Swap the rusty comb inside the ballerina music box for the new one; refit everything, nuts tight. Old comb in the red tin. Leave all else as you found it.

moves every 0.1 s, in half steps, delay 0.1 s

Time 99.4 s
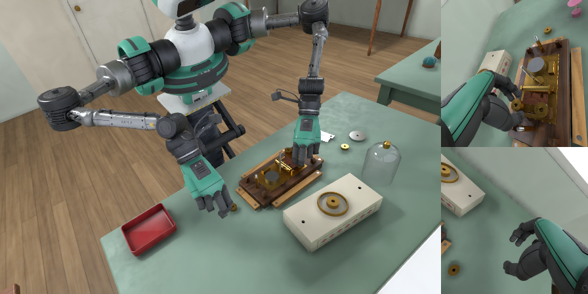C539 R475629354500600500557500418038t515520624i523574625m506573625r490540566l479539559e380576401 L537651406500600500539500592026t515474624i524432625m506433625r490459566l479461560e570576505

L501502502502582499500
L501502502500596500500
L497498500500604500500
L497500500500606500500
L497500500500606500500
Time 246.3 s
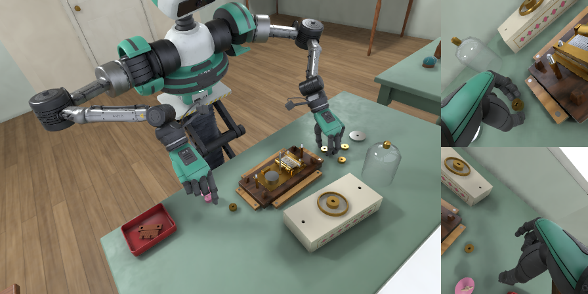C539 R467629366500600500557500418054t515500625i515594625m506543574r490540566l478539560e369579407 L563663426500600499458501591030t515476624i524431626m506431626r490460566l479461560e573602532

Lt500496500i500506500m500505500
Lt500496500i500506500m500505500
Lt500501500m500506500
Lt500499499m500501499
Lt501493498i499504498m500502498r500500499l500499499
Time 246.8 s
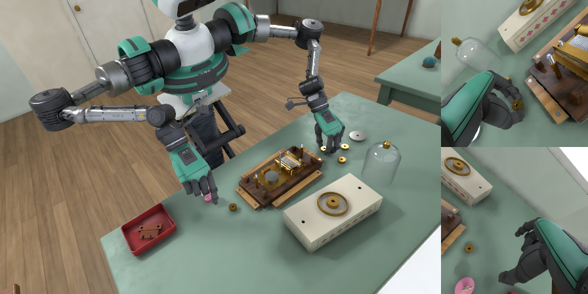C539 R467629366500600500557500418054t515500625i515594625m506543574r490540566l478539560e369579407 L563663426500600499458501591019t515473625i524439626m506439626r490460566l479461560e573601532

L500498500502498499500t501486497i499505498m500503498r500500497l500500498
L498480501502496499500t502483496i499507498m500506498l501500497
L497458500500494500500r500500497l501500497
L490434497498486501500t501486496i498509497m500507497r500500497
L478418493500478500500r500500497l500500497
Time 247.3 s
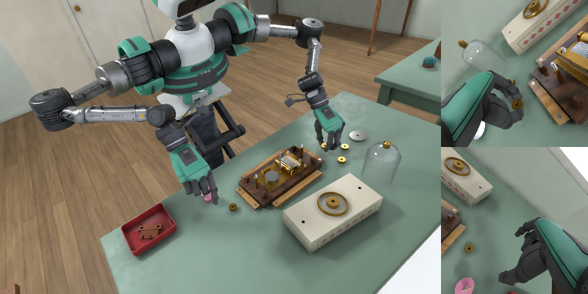C539 R467629366500600500557500418054t515500625i515594625m506543574r490540566l478539560e369579407 L563658426500600499455501589016t515470624i525439626m506438625r490460563l479461556e573601531

L458418488500472500500r500500497
L440426484500470500500e499486440
L421446478500470500500t502486496r500499497l500499498
L411466475502472499500
L408486474502472499500
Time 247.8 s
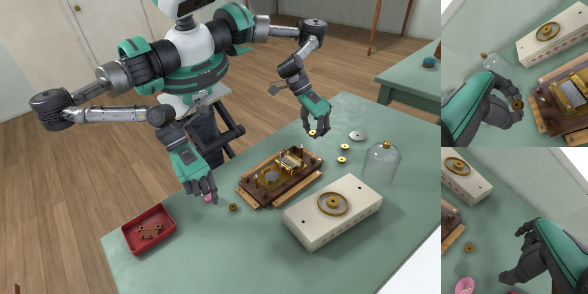C539 R467629366500600500557500418054t515500625i515594625m506543574r490540566l478539560e369579407 L548640422500600499434501575016t515470624i524440626m507438625r491460558l479460553e573598520

L412500476501474502500r499499499l500499499
L428520482500476500500e467516425
L449534487500480500500e472516446
L474536494500488500500r500499499l500499499
L490532500501494502500
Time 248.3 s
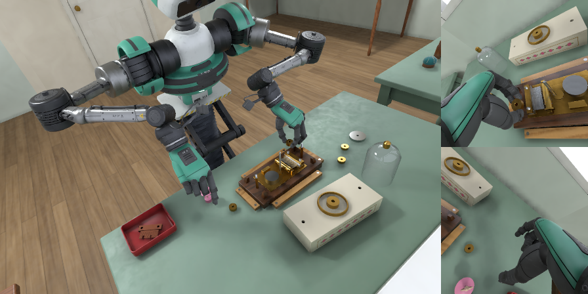C539 R467629366500600500557500418054t515500625i515594625m506543574r490540566l478539560e369579407 L531643418501600499420501560016t515470624i524440626m507438625r490459557l478459552e565602499

L500516500
L500506500
hold
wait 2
L497500500
hold
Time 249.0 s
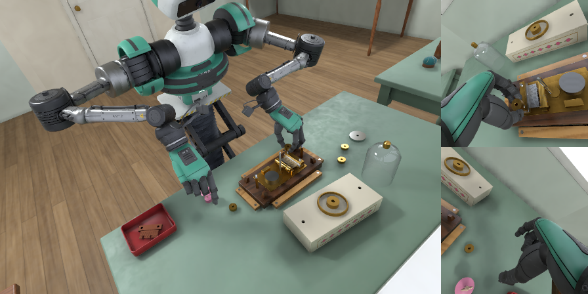C539 R467629366500600500557500418054t515500625i515594625m506543574r490540566l478539560e369579407 L529647417500600500419500558016t515470624i524440626m507438625r490458556l478458551e564604498

L497504500
L500508500t503486496m499506498r500499499
L500510500
L500508500
L500508500
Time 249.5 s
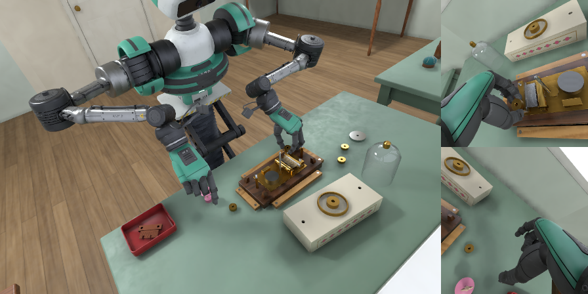C539 R467629366500600500557500418054t515500625i515594625m506543574r490540566l478539560e369579407 L529649417500600500419500558016t515470624i524440626m506438625r490457556l478458551e564605498

L498508501
hold
L498502501
L498500501500500500500
hold
Lt502485496i498510497m500507498
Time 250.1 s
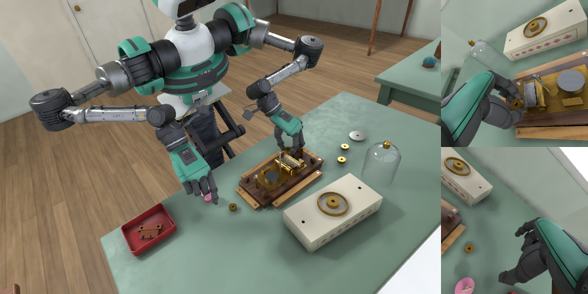C539 R467629366500600500557500418054t515500625i515594625m506543574r490540566l478539560e369579407 L529650417500600500419500558016t516470624i524439626m506438625r490457555l478458551e564605498

L498500501500512500500t502484495m500507497
L498500501500528500500m500508497
L498500501500558500500i498511496
L498500501500584500500e533476565
L498500501500600500500
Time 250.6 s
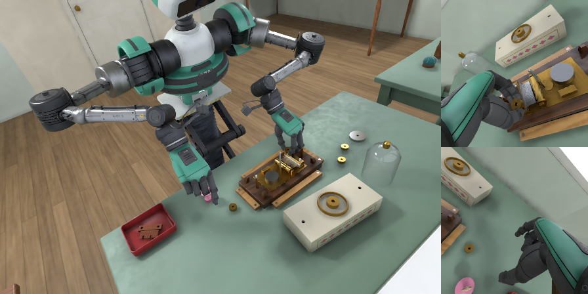C539 R467629366500600500557500418054t515500625i515594625m506543574r490540566l478539560e369579407 L529650417500600500439500579015t516469624i524439626m506438625r490457555l478458551e566604503

L498502501500604500500
L498500501501602502500
L498500501501600502500e511474529
L498500501500596503500
L498500501500592503500e501486492
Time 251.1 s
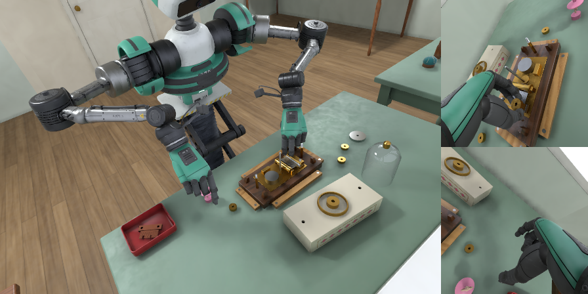C539 R467629366500600500557500418054t515500625i515594625m506543574r490540566l478539560e369579407 L529650417501600501524499597015t515469624i524440625m506438625r490457555l478458551e572598517

L498500501498592501500
L498500501500596500500
L497500502501598502500
L497500502501602502500t501484495i498510497
L497500502498604501500
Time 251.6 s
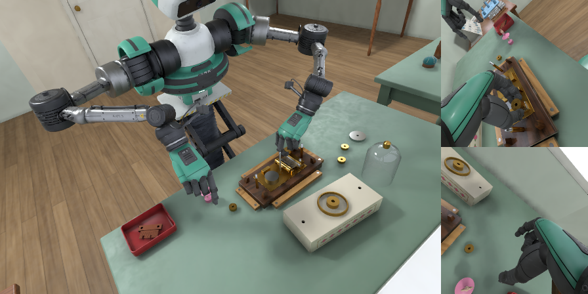C539 R467629366500600500557500418054t515500625i515594625m506543574r490540566l478539560e369579407 L529650417500600500589500546015t515470624i524440625m506439625r490457555l478458551e570599509

L497500502500604500500e456496411
L498500501500604500500e450482408
L498500501502604499500
L498500501502582499500
L498498501502542499500
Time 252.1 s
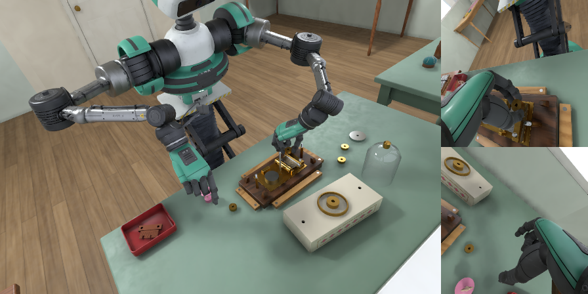C539 R467629366500600500557500418054t515500625i515594625m506543574r490540566l478539560e369579407 L529650417499600500591501457015t515471624i524441625m506440625r490457555l478458551e559598487

L498498501499512498500i498508498m500505498
hold
hold
L498498501500498497500t500491498i499504499m500503499
L497498500500496497500t501500500i500500499m500501500e504492502
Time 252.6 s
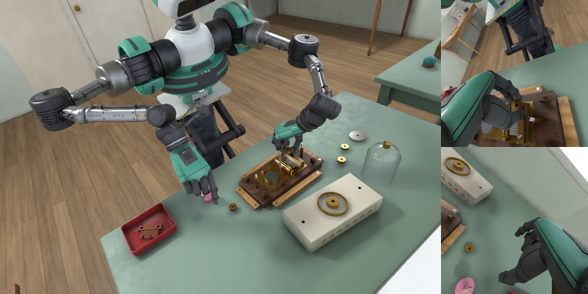C539 R467629366500600500557500418054t515500625i515594625m506543574r490540566l478539560e369579407 L529650417499600500585501448016t516471624i524441626m506440625r490457555l478458551e555597483

L498498501500492500500t500501500i500499500m500499500
L500498500500486500500t500501500i500498500m500498500
L502498499499466498500t500501500i500498500m500497500
L502500499499442498500t500502500i500497500m500497500
L503500500500416500500t500503500i500496500m500496500e548506571
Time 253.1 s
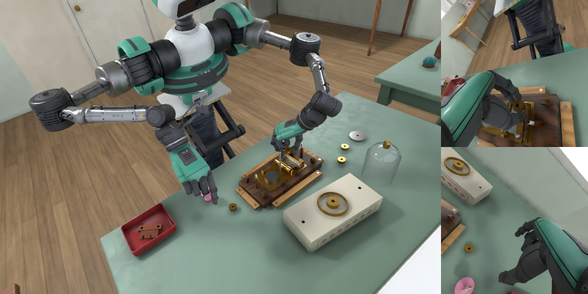C539 R467629366500600500557500418054t515500625i515594625m506543574r490540566l478539560e369579407 L529650417500600500593500464022t516475625i524438626m506437625r490457555l478458551e558597485

L501500502500398500500t500502500i500496500m500496500r500500501l500500501
L503500500500388500500t500499500i500496500r500502504l500502504
L503500500500386500500r500503505l500501503e543490595
L501498502497392500500t499498500m501499500r500502506l501502505
L500498500497400500500l500500503
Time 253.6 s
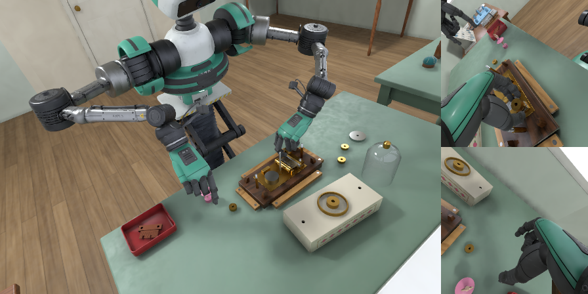C539 R467629366500600500557500418054t515500625i515594625m506543574r490540566l478539560e369579407 L529650417500600501584499554027t516475625i524433626m506433625r490460560l478460554e569597506

L500498500497406500500l500500503
L500500500498408501500r500500502l500500502
L500500500500410500500r500500502
L500498500500408500500r500500502
L500498500499402498500r500500502l501500501
